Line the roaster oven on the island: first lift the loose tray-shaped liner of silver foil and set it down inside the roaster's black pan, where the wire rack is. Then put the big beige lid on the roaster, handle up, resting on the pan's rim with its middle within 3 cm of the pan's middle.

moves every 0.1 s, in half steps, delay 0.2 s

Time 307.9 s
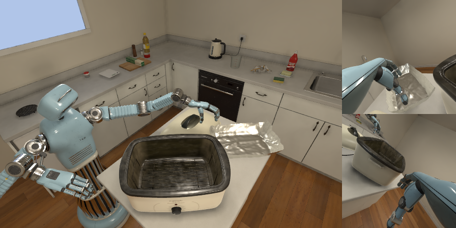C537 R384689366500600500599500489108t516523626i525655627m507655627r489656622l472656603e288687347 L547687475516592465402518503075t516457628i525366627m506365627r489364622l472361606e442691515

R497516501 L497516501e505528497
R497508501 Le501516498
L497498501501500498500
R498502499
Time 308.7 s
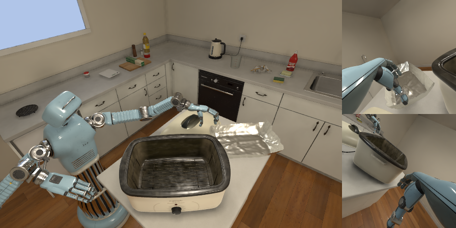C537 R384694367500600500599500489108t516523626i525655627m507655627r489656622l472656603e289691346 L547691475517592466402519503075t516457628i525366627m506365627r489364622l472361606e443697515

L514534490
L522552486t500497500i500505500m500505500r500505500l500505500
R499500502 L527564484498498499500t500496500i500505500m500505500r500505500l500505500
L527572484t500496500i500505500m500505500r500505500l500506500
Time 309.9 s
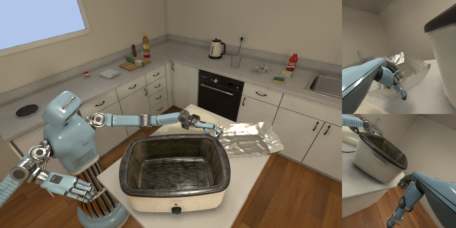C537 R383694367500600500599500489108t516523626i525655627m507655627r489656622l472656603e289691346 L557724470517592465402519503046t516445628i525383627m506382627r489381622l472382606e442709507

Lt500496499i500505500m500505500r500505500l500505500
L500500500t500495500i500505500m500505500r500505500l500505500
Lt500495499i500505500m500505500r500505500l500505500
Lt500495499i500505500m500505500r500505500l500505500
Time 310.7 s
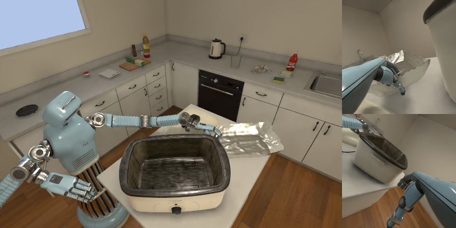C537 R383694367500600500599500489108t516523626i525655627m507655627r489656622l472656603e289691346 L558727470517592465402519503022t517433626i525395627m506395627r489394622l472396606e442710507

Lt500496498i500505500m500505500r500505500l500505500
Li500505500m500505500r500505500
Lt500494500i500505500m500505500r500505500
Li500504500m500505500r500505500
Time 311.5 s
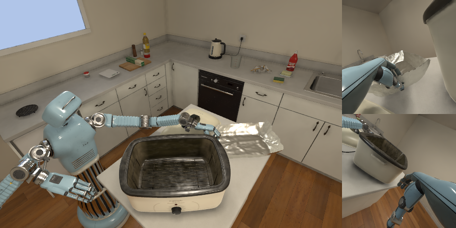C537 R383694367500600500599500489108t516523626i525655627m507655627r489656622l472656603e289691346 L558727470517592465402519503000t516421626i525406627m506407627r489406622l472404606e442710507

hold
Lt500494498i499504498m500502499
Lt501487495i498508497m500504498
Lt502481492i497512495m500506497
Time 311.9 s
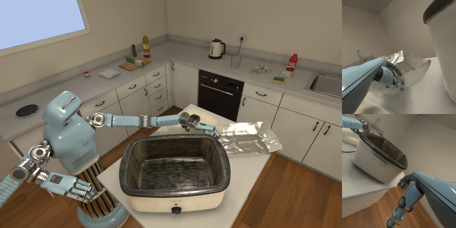C537 R383694367500600500599500489108t516523626i525655627m507655627r489656622l472656603e289691346 L558727470517592465402519503000t516420626i525408628m506409628r489409622l473407606e442710507

L498498499i496512495m499507497
L497484501t502481491m499508497
L499466502t502480491
L497444501
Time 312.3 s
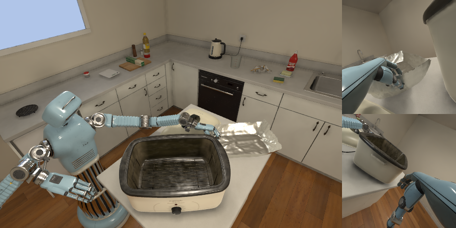C537 R384695367500600500599500489108t516523626i525655627m507655627r489656622l472656603e289691346 L558727470517592465402519503000t516417625i526410627m507408628r489409622l473407606e442710507

L495432503t503481491
L491418508
L486408510
L478404514
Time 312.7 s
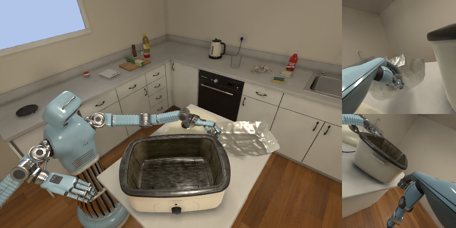C537 R383695367500600500599500489108t516523626i525655627m507655627r489656622l472656603e289691346 L557714471517592465402519503000t515417625i524409627m507408627r489409622l473407606e444703507

L471408518501500503500
L465412524500502506500
L459414526499504508500
L456424530501504511500
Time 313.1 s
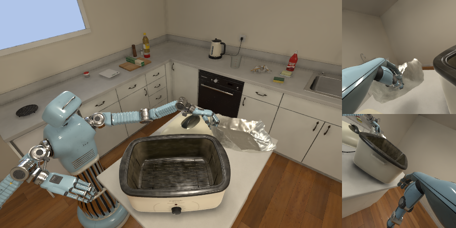C537 R384695367500600500599500489108t516523626i525655627m507655627r489656622l472656603e289691346 L552693474516592465402518503000t515417625i524409627m507408627r489409622l473407606e444694510

L456434530501502511500
L457444528501502509500
L462452525502502507500
L468462521500502506500
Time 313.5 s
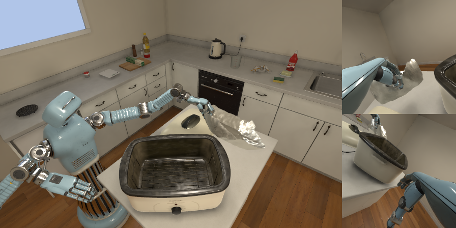C537 R383695367500600500599500489108t516523626i525655627m507655627r489656622l472656603e289691346 L542677480509593465401511504000t515417625i524409627m507408627r489409622l473407606e443685513

L473470516
L484482511499502502500
L494494504
hold
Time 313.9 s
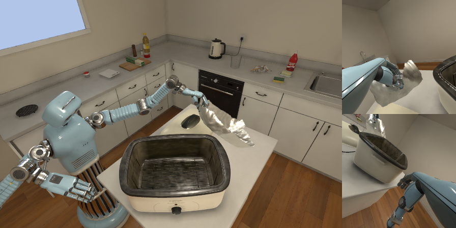C537 R383695367500600500599500489108t516523626i525655627m507655627r489656622l472656603e289691346 L536670484505594465400508505000t515417625i524409627m507408627r489409622l473407606e442682515

hold
hold
hold
R500496500 L500498500
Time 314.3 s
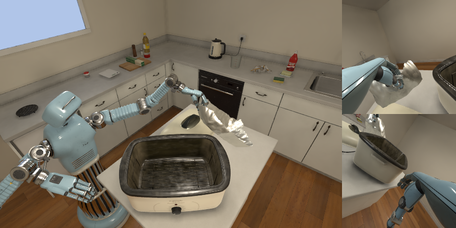C537 R383695367500600500599500489108t516523626i525655627m507655627r489656622l472656603e289691346 L535669485505594465400507506000t515417625i524409627m507408627r489409622l473407606e442681516

R498492499e499490502 L499490502
R497484501e494480504 L497482501e497482501
R497478501e494472504 L497476501e496474499
R497472501e494470504 L497472501e497470497
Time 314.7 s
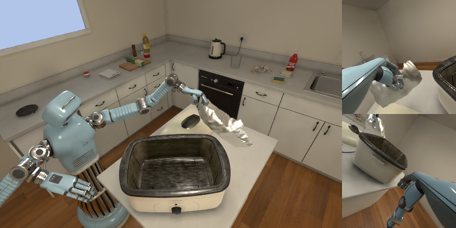C537 R383693367500600500599500489108t516523626i525655627m507655627r489656622l472656603e289690346 L535668485504594465400507506000t515417625i524409627m507408627r489409622l473407606e442680515

R500466500e496466505 L498466499e495464496
R500460500e496458507 L497458501e495456496
R497456501498500499500e496456507 L497454501e493450496
R497450501e498454506 L500450500e494446494
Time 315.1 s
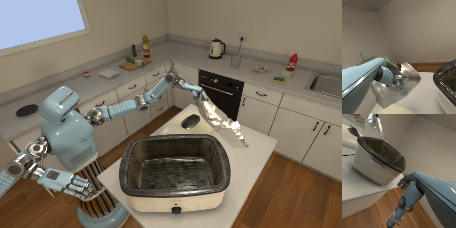C537 R383685367500600500599500489108t516523626i525655627m507655627r489656622l472656603e287681347 L535660485504593465400507506000t515417625i524409627m507408627r489409622l473407606e441671515

R500446500e501450504 L500446500e495442490
R500452500e501456504 L500452500e494448492
R500460500e498462506 L500458500e494456498
R500460500e496460505 L500458500e494456498
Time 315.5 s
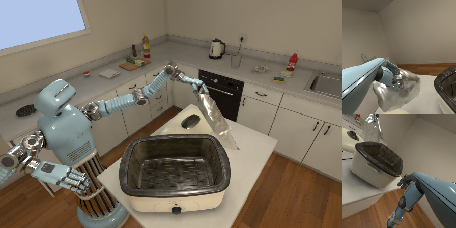C537 R383674367500600499599500489108t516523626i525655627m507655627r489656622l472656603e287670349 L535649485504594465400507506000t515417625i524409627m507408627r489409622l473407606e440658513

R500454500e496456505 L500454500e495450496
R498454499e496456505 L498456499e494450498
R498456499e496458505 L498456499e494454498
R499458502e499458504 L500456500e495452496
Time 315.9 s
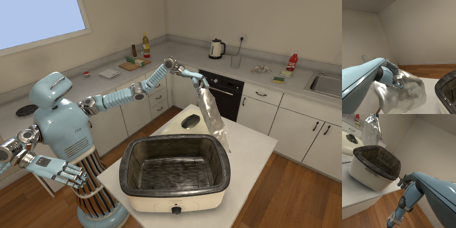C537 R383664367500600499599500489108t516523626i525655627m507655627r489656622l472656603e287661350 L535639485504594465400507506000t515417625i524409627m507408627r489409622l473407606e438647512

R500460500e499460504 L500458500e495454496
R500462500e499462504 L500462500e497460497
R500462500e497462503 L500462500e496460499
R497458501e497458503 L499458502e496454499
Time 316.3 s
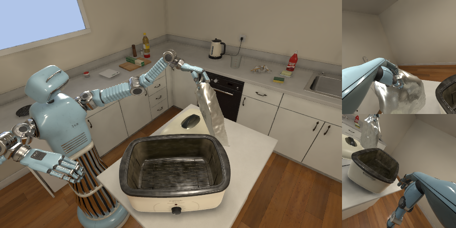C537 R383655367500600499599500489108t516523626i525655627m507655627r489656622l472656603e287652351 L535630485504594465400507506000t515417625i524409627m507408627r489409622l473407606e437637511

R497456501e499456504 L499456502e495450496
R500462500e499462502 L498460499e497458497
R501464498e499464502 L499464497e498462499
R500462500e499464502 L501462498e496458499
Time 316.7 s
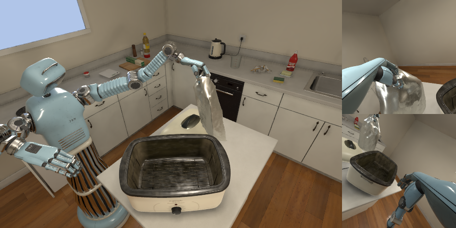C537 R383646367500600499599500489108t516523626i525655627m507655627r489656622l472656603e286643351 L535621485504594465400507506000t515417625i524409627m507408627r489409622l473407606e436627511

R498464499e499466502 L500464500e497460497
R498468499e499468502 L499468502e499466497
R500466500e499466502 L500466500e498464499
R500462500e499462502 L500462500e498460499
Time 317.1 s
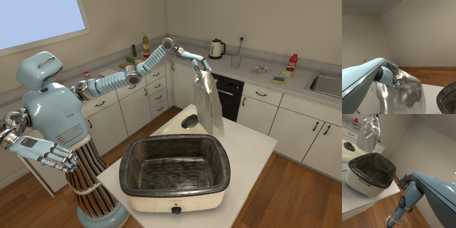C537 R383638367500600499599500489108t516523626i525655627m507655627r489656622l472656603e286635352 L535613485504594465400507506000t515417625i524409627m507408627r489409622l473407606e436618510

R499462502e499462504 L497462501e498460499
R497466501e499466502 L497466501e498464499
R498470499e499472502 L500470500e499466497
R501470498e499472502 L501470498e499468497
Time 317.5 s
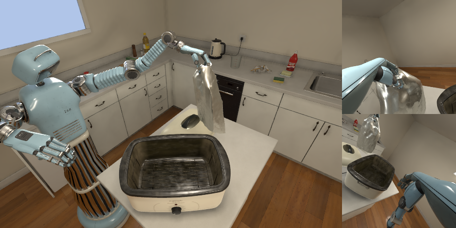C537 R383631367500600499599500489108t516523626i525655627m507655627r489656622l472656603e286627352 L535605485504594465400507506000t515417625i524409627m507408627r489409622l473407606e435610510

R500472500e499470502 L500470500e500470500
R499468502e499468502 L500468500e500468500
R499462502e499462502 L498462499e500462500
R500460500e501462503 L498460499e498458499
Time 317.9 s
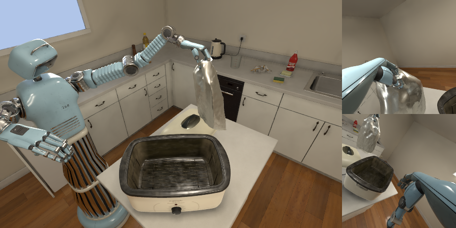C537 R383625367500600499599500489108t516523626i525655627m507655627r489656622l472656603e286622352 L535600485504594465400507506000t515417625i524409627m507408627r489409622l473407606e435605510

R498466499502500501500e500466500 L500466500e499464497
R498468499e500468500 L500466500e499464496
R500468500e500468500 L500466500e499464497
R500468500e500468500 L499468502e500468500
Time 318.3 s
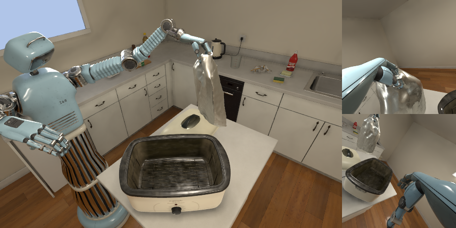C537 R383616367500600500599500489108t516523626i525655627m507655627r489656622l472656603e286612353 L535591485504594465400507506000t515417625i524409627m507408627r489409622l473407606e435594509

R500468500e500468500 L497468501e503470499
R500466500e500468500 L498466499e501466498
R498468499e500470500 L500468500e500466500
R498468499e498468499 L499468502e502468501
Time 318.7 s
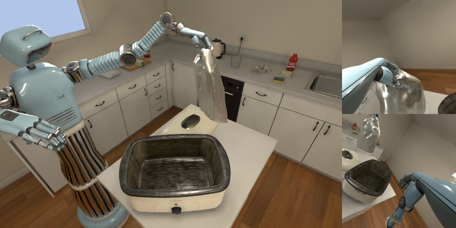C537 R384610367500600500599500489108t516523626i525655627m507655627r489656622l472656603e286607353 L535585485504594465400507506000t515417625i524409627m507408627r489409622l473407606e435589509

R499466502e500464500 L497464501e501466498
R499468502e500468500 L500468500e501466498
R498468499e500470500 L500468500e500466500
R498470499e498470499 L498470499e503472499
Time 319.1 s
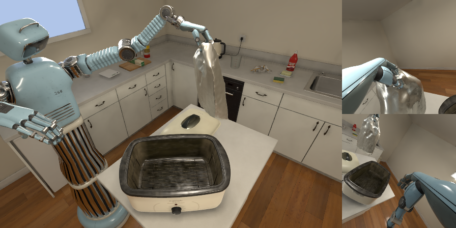C537 R383602367500600500599500489108t516523626i525655627m507655627r489656622l472656603e286598353 L535577485504594465400507506000t515417625i524409627m507408627r489409622l473407606e434580509

R498474499e497472501 L498474499e502478501
R500482500e497478501 L500482500e503484503
R500488500e497486501 L499490502e503492503
hold
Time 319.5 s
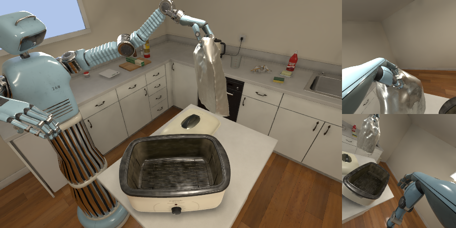C537 R383596367500600500599500489108t516523626i525655627m507655627r489656622l472656603e286592353 L535571485505594465400507506000t515417625i524409627m507408627r489409622l473407606e435575509

hold
hold
L498496499
hold
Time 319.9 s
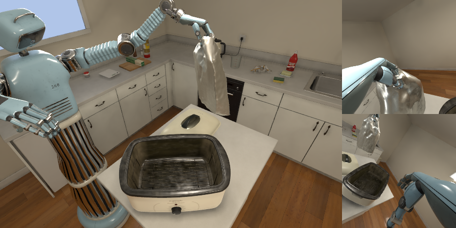C537 R383596367500600500599500489108t516523626i525655627m507655627r489656622l472656603e286592353 L535571485504594465400507506000t515417625i524409627m507408627r489409622l473407606e435575509

hold
L491500484501502503500
L478498465
L467498447501504504500
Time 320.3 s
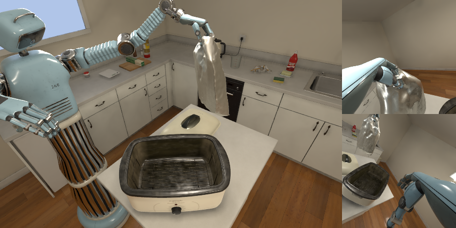C537 R383596367500600500599500489108t516523626i525655627m507655627r489656622l472656603e286592353 L535571485504594465400507506000t515417625i524409627m507408627r489409622l473407606e435574509

L460496436502506507500
L451496425501506509500
L446498415501506509500
L446500410501508509500
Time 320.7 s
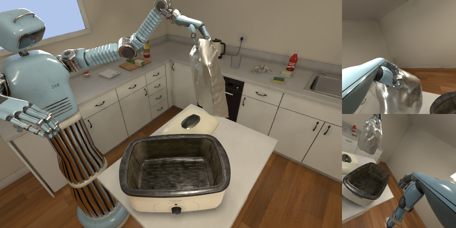C537 R383596367500600500599500489108t516523626i525655627m507655627r489656622l472656603e286591353 L526570470499594466401502510000t515417625i524409627m507408627r489409622l473407606e436580505

L446500410501508509500
L445498412501508509500
L445500412501508509500
L445502412501508509500
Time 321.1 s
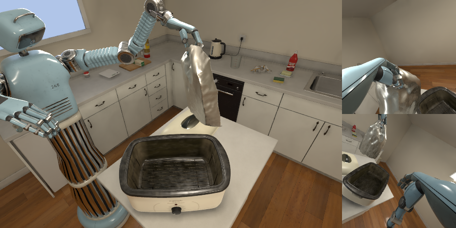C537 R383596367500600500599500489108t516523626i525655627m507655627r489656622l472656603e286591353 L514571450492594467401496515000t515417625i524409627m507408627r489409622l473407606e436582496

L445502412501508511500
L445502412501508511500
L445504412501508509500
L447506413502508507500
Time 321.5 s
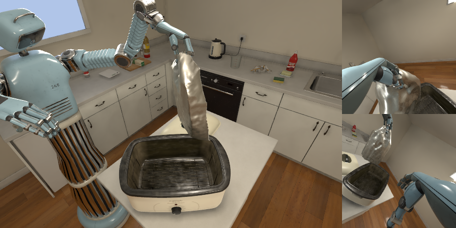C537 R383596367500600500599500489108t516523626i525655627m507655627r489656622l472656603e286591353 L501571430483594469403489520000t515417625i524409627m507408627r489409622l473407606e435581485

L448508415501508509500
L452506423501508509500
L457504433502506507500
L464504444501504504500
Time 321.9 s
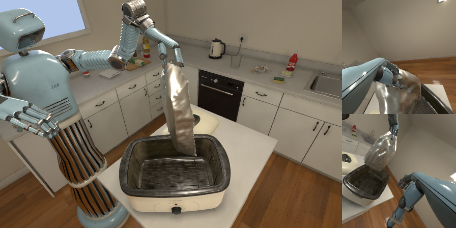C537 R383596367500600500599500489108t516523626i525655627m507655627r489656622l472656603e286591353 L490573412476593472405483525000t515417625i524409627m507408627r489409622l473407606e431580473

L470504452501504504500
L477504463501504504500
L484502473499504502500
L490500486
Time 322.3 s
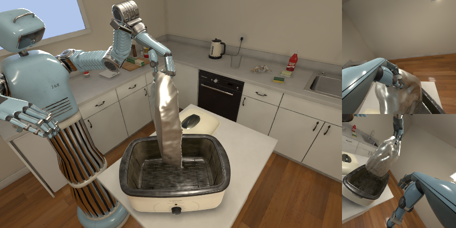C537 R383596367500600500599500489108t516523626i525655627m507655627r489656622l472656603e286591353 L483574401472592473406479528000t515417625i524409627m507408627r489409622l473407606e427577466

hold
hold
hold
hold
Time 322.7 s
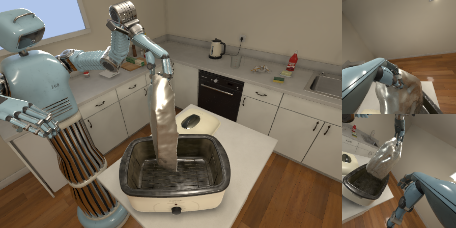C537 R383596367500600500599500489108t516523626i525655627m507655627r489656622l472656603e286591353 L481574399471592473407479529000t515417625i524409627m507408627r489409622l473407606e427577465

hold
hold
hold
hold
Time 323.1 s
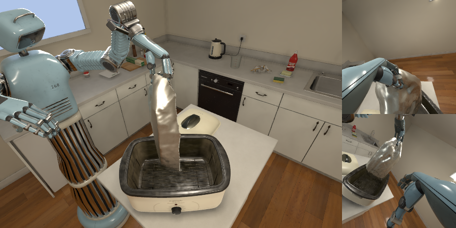C537 R383596367500600500599500489108t516523626i525655627m507655627r489656622l472656603e286592353 L482574399471592473407479529000t515417625i524409627m507408627r489409622l473407606e427577465

hold
hold
hold
hold
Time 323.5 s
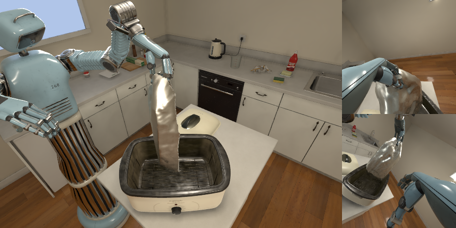C537 R383596367500600500599500489108t516523626i525655627m507655627r489656622l472656603e286592353 L482574399471592473407479529000t515417625i524409627m507408627r489409622l473407606e427577465

hold
L511518499
L522538497
L534556494
L542566493
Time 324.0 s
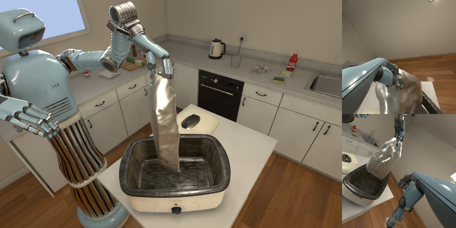C537 R383596367500600500599500489108t516523626i525655627m507655627r489656622l472656603e286591353 L483577399471592473407479529000t515417625i524409627m507408627r489409622l473407606e427580465

L544574494
L542576493
L540576494
L535580495
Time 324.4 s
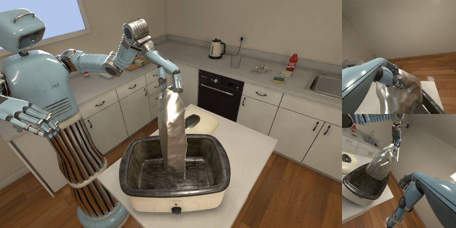C537 R383596367500600500599500489108t516523626i525655627m507655627r489656622l472656603e286592353 L492592397471592474407479529000t515417625i524409627m507408627r489409622l473407606e428586466

L522584497500498500500
L509586499500496500500
L489584503499494497500
L469580504499494497500e499590529
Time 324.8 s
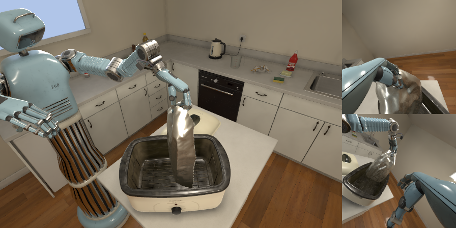C537 R383596367500600500599500489108t516523626i525655627m507655627r489656622l472656603e286591353 L499610396470592474407478528000t515417625i524409627m507408628r489409622l473407606e429596467

L456576506500494500500e493584534
L449572508499494502500
L442570510499494502500
L435564510501492503500
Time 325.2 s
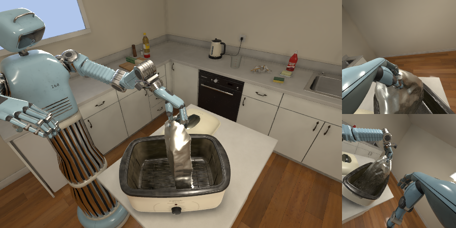C537 R383596367500600500599500489108t516523626i525655627m507655627r489656622l472656603e286591353 L492628397473592472405480524000t515417625i524409627m507408628r489409622l473407606e427616474

L432560509501492503500
L432556509502492501500
L432556509502492501500
L432560509501492503500
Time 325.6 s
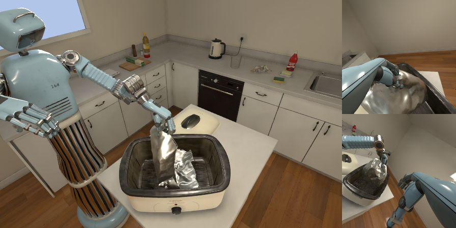C537 R383596367500600500599500489108t516523626i525655627m507655627r489656622l472656603e286591353 L478642399475592470404480518000t515417625i524409627m507408628r489409622l473407606e421632479

L436564508501492503500
L442566510501492503500
L446570509500492500500
L453574509500492500500
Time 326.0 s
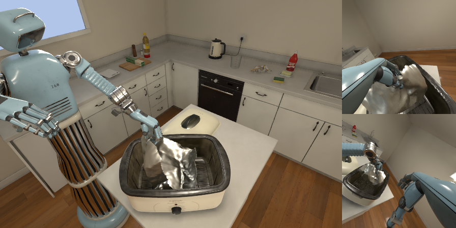C537 R383596367500600500599500489108t516523626i525655627m507655627r489656622l472656603e286591353 L464655401477592468403479511000t515417625i524409627m507408628r489409622l473407606e413644483

L459578509501492503500e464538520
L467582510501492503500e466534520
L476586509500492500500e466532520
L485586508501494498500
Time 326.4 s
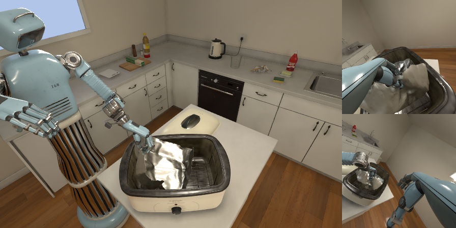C537 R383596367500600500599500489108t516523626i525655627m507655627r489656622l472656603e286591353 L454672403478592467402479505000t515417625i524409627m507408628r489409622l473407606e404653488

L494580506501496496500
L500574506499496496500
L503564505499496497500
L504554506
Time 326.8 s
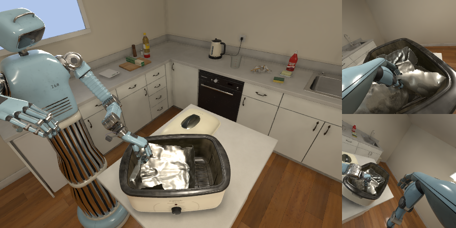C537 R383596367500600500599500489108t516523626i525655627m507655627r489656622l472656603e286591353 L451689404481592467402480501000t515416625i524409627m507408628r489409622l473407606e399657490

L505540504501498498500
L503530503
L499516502
hold
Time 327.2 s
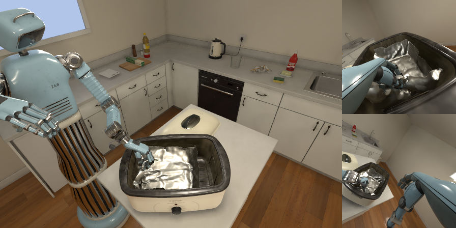C537 R383596367500600500599500489108t516523626i525655627m507655627r489656622l472656603e286591353 L452702405483593466402482499000t515416625i524409627m507408628r489409622l473407606e395660492

hold
hold
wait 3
L503478499
L503456499e516492501
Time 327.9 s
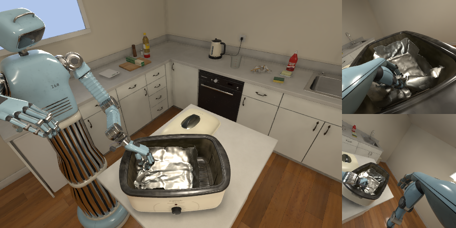C537 R383596367500600500599500489108t516523626i525655627m507655627r489656622l472656603e286591353 L452703405483593466402482499000t515416625i524409627m507408628r489409622l473407606e395660492

L505436497500502500500e523486499
L508420496500504500500e527482496
L514404496500506500500
L522398497500506500500
